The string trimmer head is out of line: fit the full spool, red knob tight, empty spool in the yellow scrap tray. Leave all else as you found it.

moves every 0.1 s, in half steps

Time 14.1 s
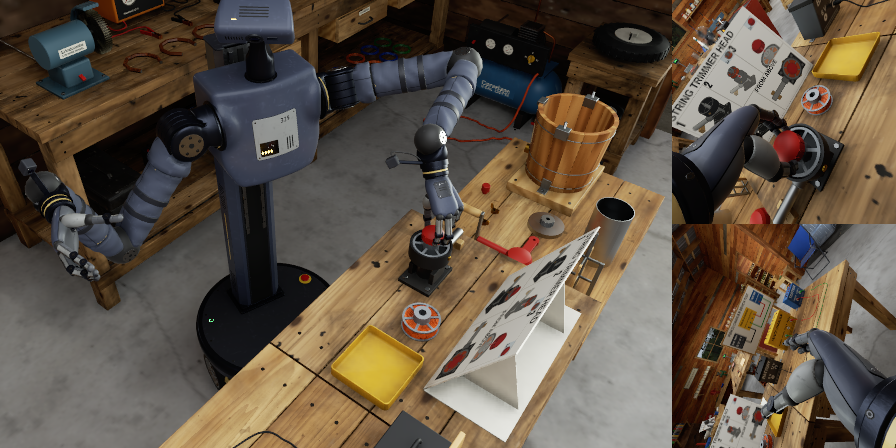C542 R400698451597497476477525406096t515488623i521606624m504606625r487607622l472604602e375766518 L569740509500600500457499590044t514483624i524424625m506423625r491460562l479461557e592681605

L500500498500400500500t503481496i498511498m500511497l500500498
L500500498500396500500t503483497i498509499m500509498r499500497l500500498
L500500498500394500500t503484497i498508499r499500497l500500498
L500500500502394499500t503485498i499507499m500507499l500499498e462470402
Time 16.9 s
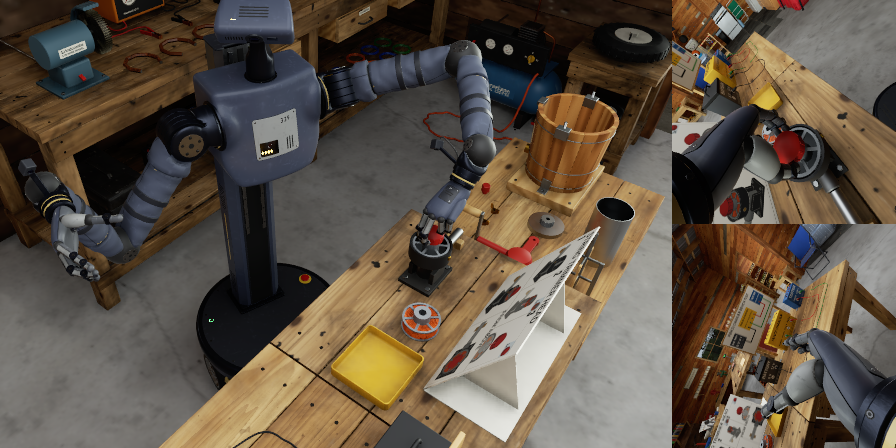C542 R399698451597497476477525406096t515488623i521606624m504606625r487607622l472604602e375766518 L569739508500600500570500571052t515487624i524421625m506420625r490457556l478458551e589674600

Li500495500r500503503l501503503
Lr500502506l500501504
L500498500500524500500i499500500r500501504l500501503
L502500500500566498500l500499504
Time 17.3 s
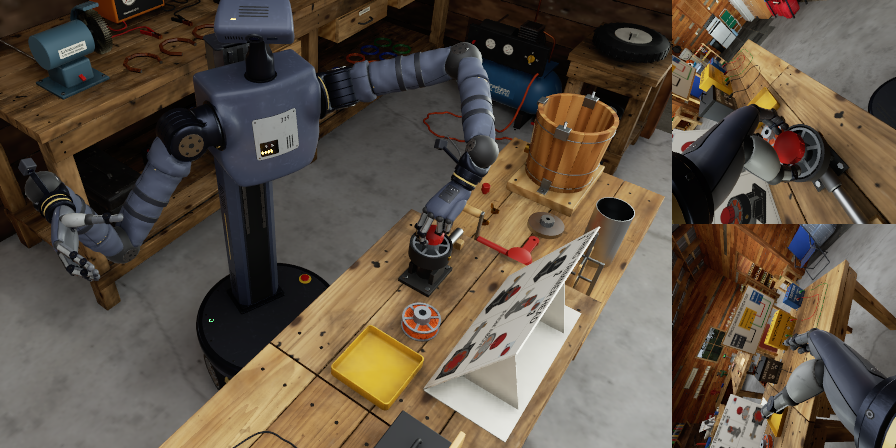C542 R399698451597497476477525406096t515488623i521606624m504606625r487607622l472604602e375766518 L569739509500600500580500561060t515491624i524416625m506416625r490460562l478460555e589675599

L502502499500594500500r500500502l501501504
L500502498500604500500t500499500
L498500500500606500500r500500502l501501502
L498498500502606500500r500500502
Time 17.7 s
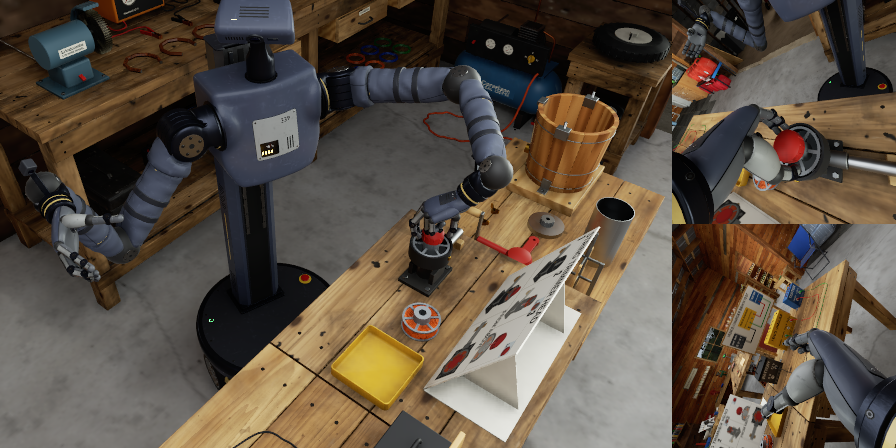C542 R400698450597497476477525406096t515488623i521606624m504606625r487607622l472604602e375766518 L569739508500600499599500487059t515490624i523416625m506416625r490460564l479461559e586681581

L498500500502606499500r500500502e459506408
L500502500500604498500r500500502
L500500500500604498500
L500498500502606499500e458486444
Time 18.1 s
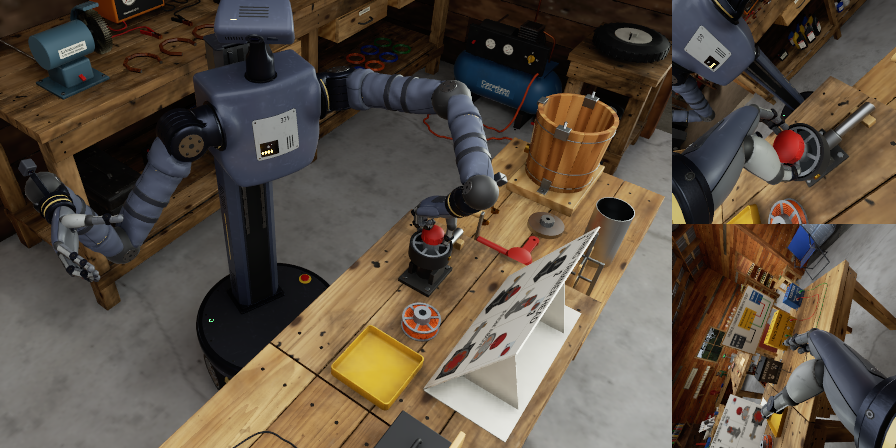C542 R400698450597497476477525406096t515488623i521606624m504606625r487607622l472604602e375766518 L569739508499600499560499420059t515490624i523416625m506416625r490460566l479461559e578682564

L500498500502606499500e457468457
L498498500500606498500e465460475
L500498500500604498500e473456491
L501498502500604498500
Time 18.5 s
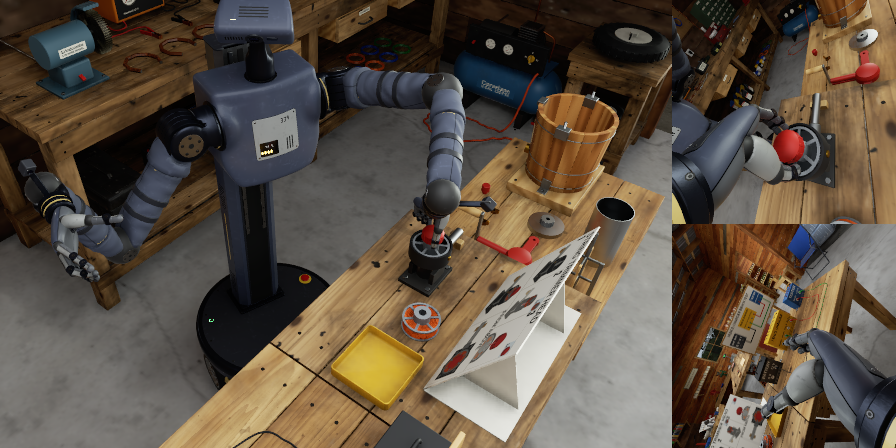C542 R399698450597497476477525406096t515488623i521606624m504606625r487607622l472604602e375766518 L569739508499600500484500401059t515490624i523416625m506416625r490460566l479461559e571675558

L501500502500604498500
L500500500500604500500e504466528
L500500500500604500500
L500498500500604498500
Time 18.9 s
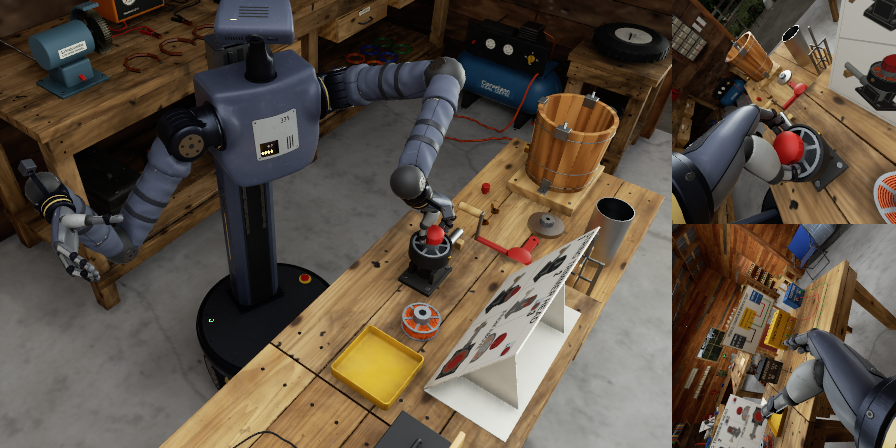C542 R399698450597497476477525406096t515488623i521606624m504606625r487607622l472604602e375766518 L569739508500600500418500443059t515490624i523416625m506416625r490460566l479461559e572668564

L500500500500604500500
L500500502500604500500
L500500502500604500500
L500498500500604500500
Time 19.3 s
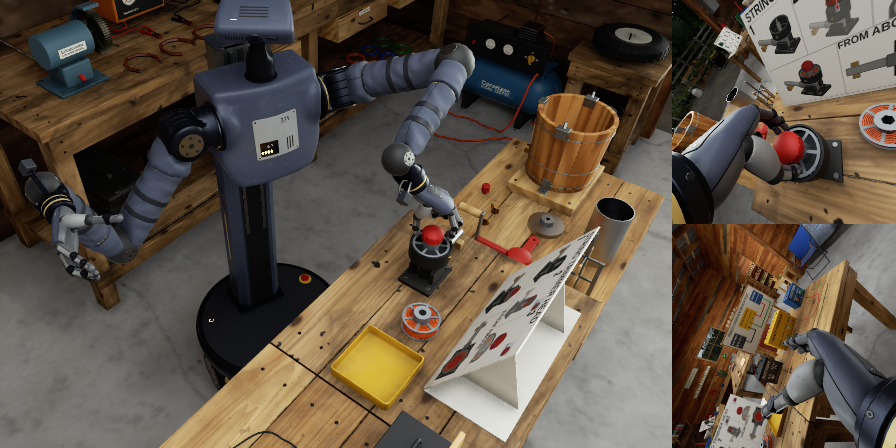C542 R399698451597497476478525406096t515488623i521606624m504606625r487607622l472604602e375766518 L569739508500600501401500510059t515490624i523416625m506416625r490460566l479461559e579666578

L500498500500604500500
L502500500500604502500
L501502502500600502500
L501500502500594502500
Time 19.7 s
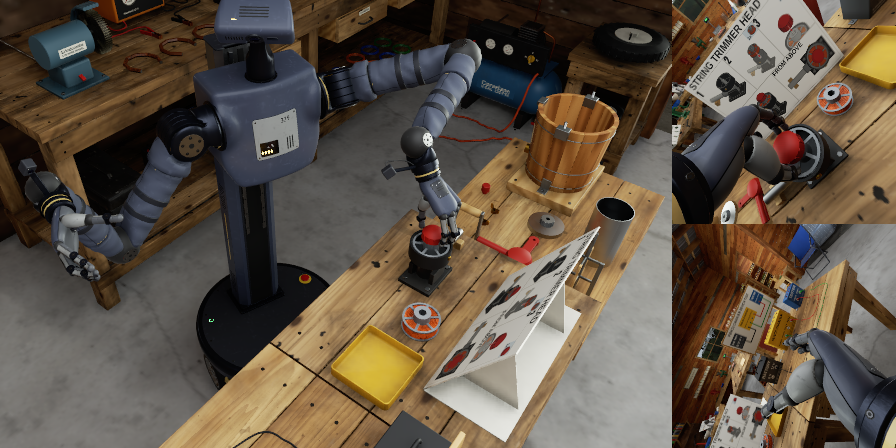C542 R400698451597497476478525406096t515488623i521606624m504606625r487607622l472604602e375766518 L568739508500600501445499583059t515490624i523416625m506416625r490460566l479461559e588672598

L502500500498588501500t500495500i500505500m500505500e515530563
L502500499498580501500
L502500499500574502500t500495500i500505500m500505500
L502500499500560502500t500496500i500505500m500505500
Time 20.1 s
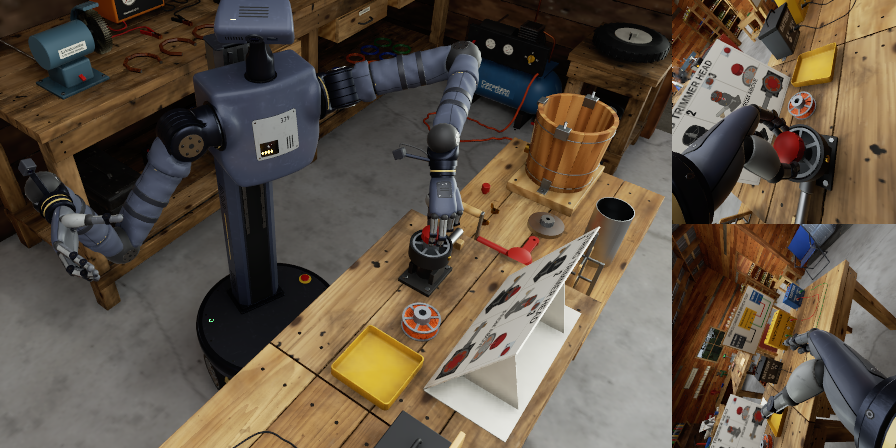C542 R399698451597497476477525406096t515488623i521606624m504606625r487607622l472604602e375766518 L568739508501600500501500600049t515486624i523422625m506422626r490460566l479461559e591678608

L504500499500532502500t500498500i500501500m500501500
L502502499500498502500t500489499i500504500m500504499r500500498l500500499
L500502500500460500500t500479496i499508498m500508497r500500497l500500497
L500500500500436500500t501474495i499511498m500511497r500500497l501500497e500498490
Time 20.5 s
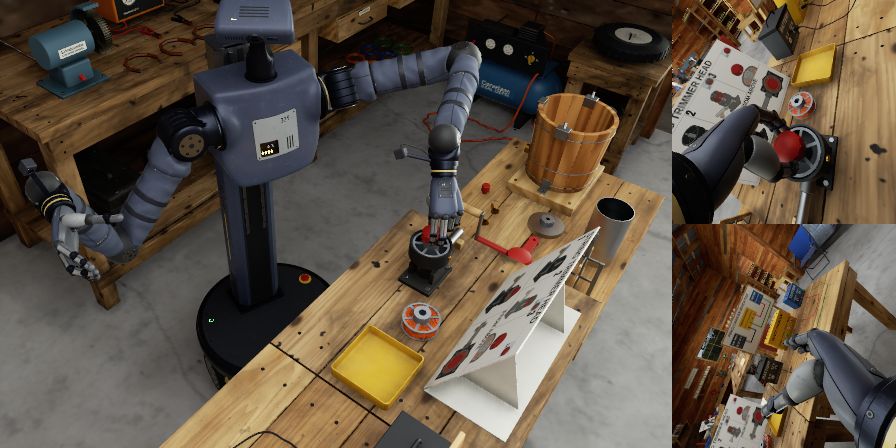C542 R399698451597497476477525406096t515488623i521606624m504606625r487607622l472604602e375766518 L569739508501600500490500599045t515483624i524423625m506423625r490460564l479461557e591679609

L500500500500422500500t502477495r500500497e505524470
L502500499500410500500t503476495i499513498m500512497r500500497l501499498
L500500498500402500500t503479496i499512498m499511497r500500497l500500498
L500500498500396500500t502481497i498510499m499510498r500500497l500500498
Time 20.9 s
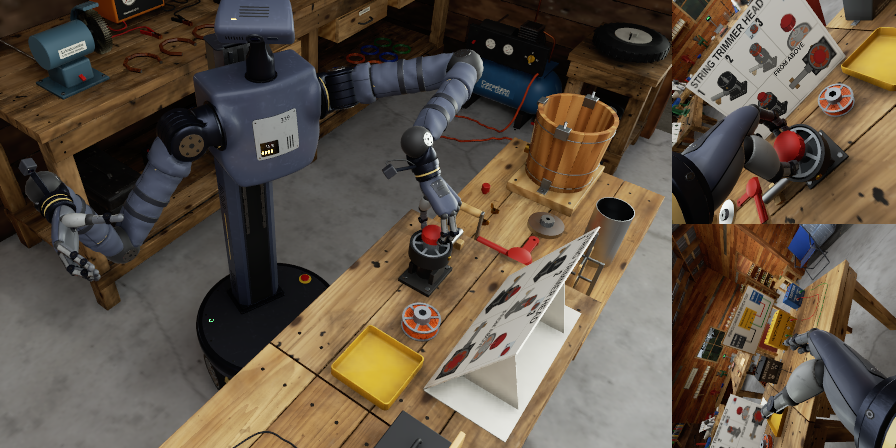C542 R400698451597497476477525406096t515488623i521606624m504606625r487607622l472604602e375766518 L569739508500600500429500570044t515483624i524424625m506424625r490460560l479461555e591679599

L500500498502394500500t502482497i498509499m500509498r500500497l500500498
L500500498502394500500t502484497i499508499m500508498l500499498e463470400
L500500498502394499500t502485498i499507499m500507499r500499498l500499498
L500500500502394499500t503486498i499506499m500506499e453476412
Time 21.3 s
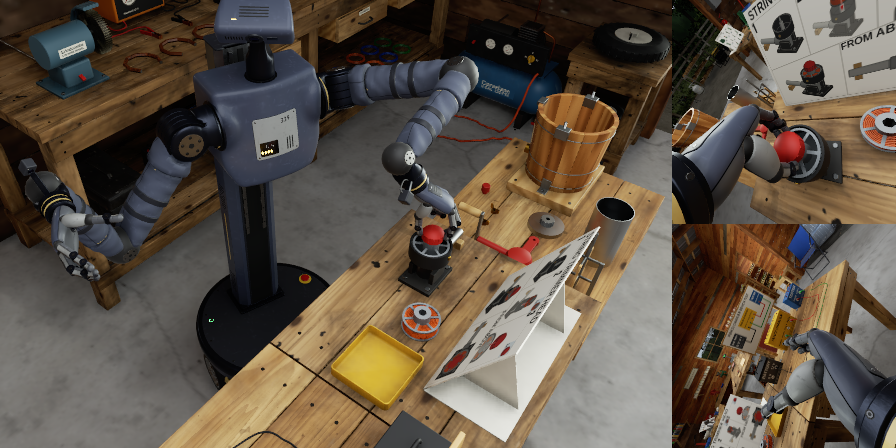C542 R399698451597497476477525406096t515488623i521606624m504606625r487607622l472604602e375766518 L569739508500600499400500508045t514484624i524424625m506424625r491460558l479460552e583674579

L500500500502396500500t503486498r499499499l500499499e447468421
L500500500502394500500t503487498r499499499e449474432
L500500500502394500500l500499499e455490440
L500500498502394500500r500498499
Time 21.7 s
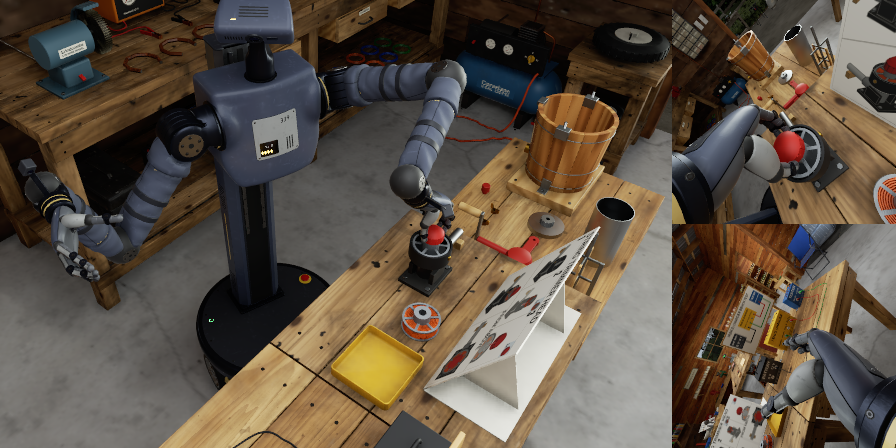C542 R399698451597497476477525406096t515488623i521606624m504606625r487607622l472604602e375766518 L569739508500600500425500434045t515484624i524424625m506424625r490459557l478459551e573670564

L500500498500394502500t503486498
L500500498500394502500t503485498i499507499
L500500498500394502500t504485498m500507498e498524483
L500500498500394502500
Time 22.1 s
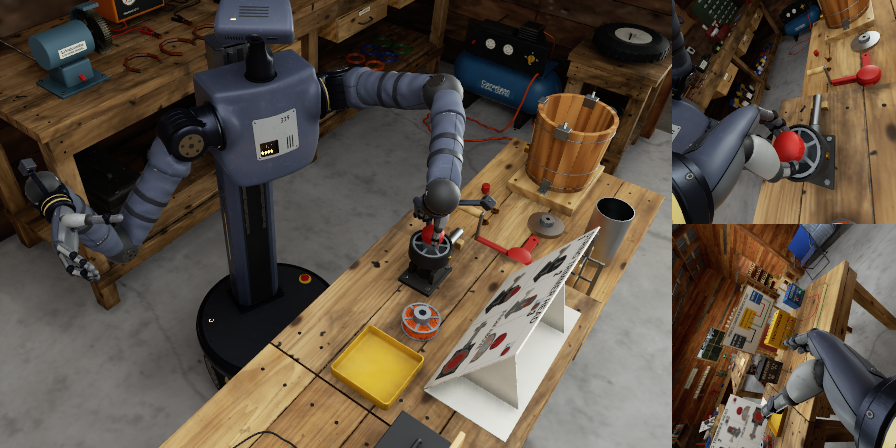C542 R399698451597497476477525406096t515488623i521606624m504606625r487607622l472604602e375766518 L569739508501600500495500400045t514484624i523423625m506423625r490457556l478458551e571675558

L500500498500394502500
L502500500500394502500
L502500500500394502500t502485498i499509499m500508498e532508539
L502500500498394501500
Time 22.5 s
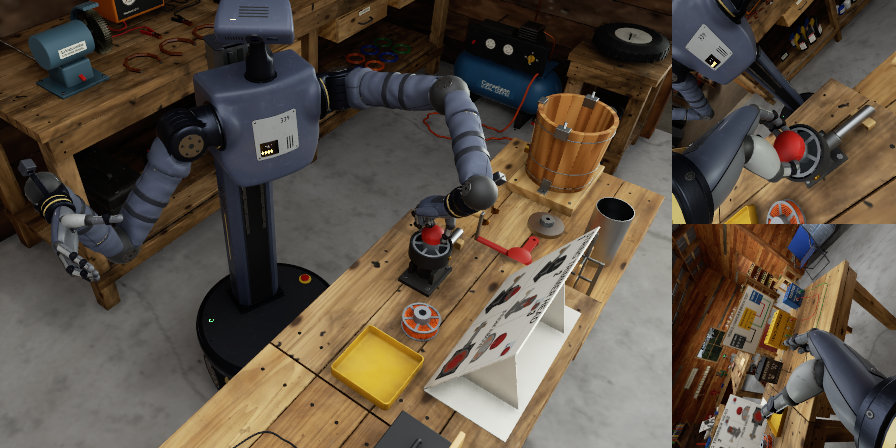C542 R399698450597497476477525406096t515488623i521606624m504606625r487607622l472604602e375766518 L569739508501600501568500427045t516483624i523423625m506424625r490457556l478458551e576679563

L502500500498394501500
L502500500498394501500e538486579
L502500499498394501500
L502500500498394501500e537496600
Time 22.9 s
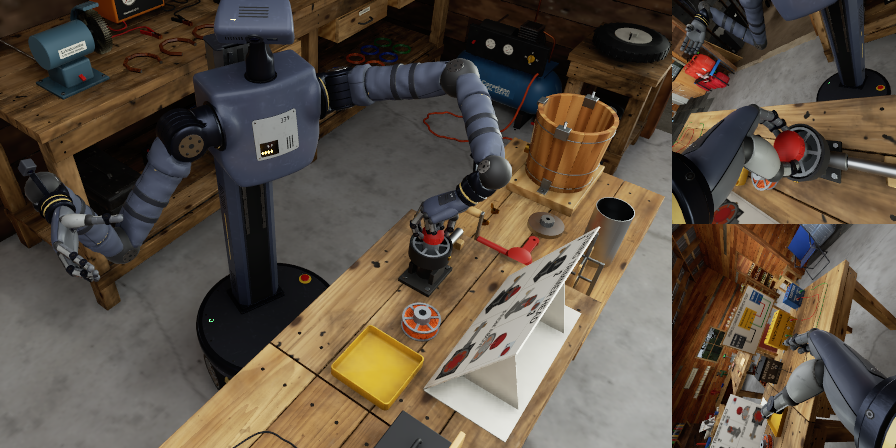C542 R399698451597497476477525406096t515488623i521606624m504606625r487607622l472604602e375766518 L569739508502600501600498508045t516483625i524423625m506424625r490457556l478458551e584676579

L502500500498394501500t501492499i499505499m500504499
L502500500498394501500t500498500i500501500m500501500e521496598
L500500500498410501500t500501500i500499500m500499500
L500500498496452501500t500503500i500498500m500498500
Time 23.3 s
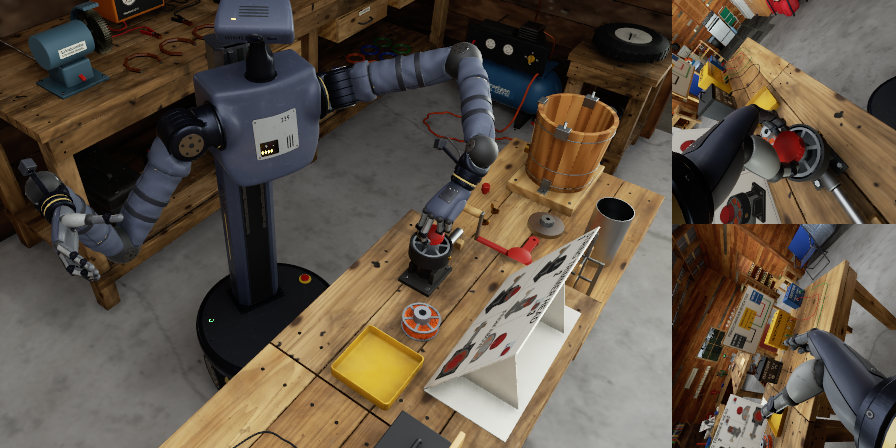C542 R399698451597497476477525406096t515488623i521606624m504606625r487607622l472604602e375766518 L569739509501600501572499570048t515485625i524422626m506422625r490457556l478458551e589675598

L500500498498486501500t500503500i500496500m500497500
Lt500506500i500494500m500494500r500501501l500501501
Lt500504500i500496500m500495500r500501502
Lr500502506l500501504
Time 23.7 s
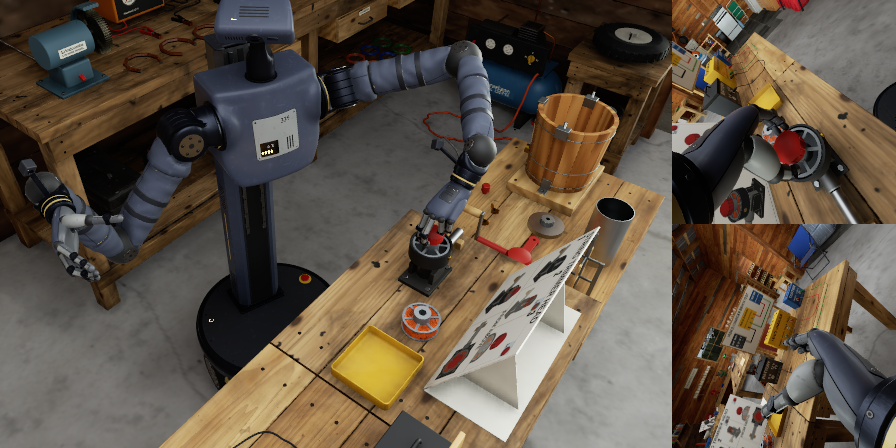C542 R400698450597497476477525406096t515488623i521606624m504606625r487607622l472604602e375766518 L569739508500600500570500571059t515490625i524416626m506416625r490458558l478459552e589674600

L500498502500516500500r500501504
L502500500500556500500r500502504l501501506
L502502499500590500500r500502503
L500502498500604500500r500501503l501501504
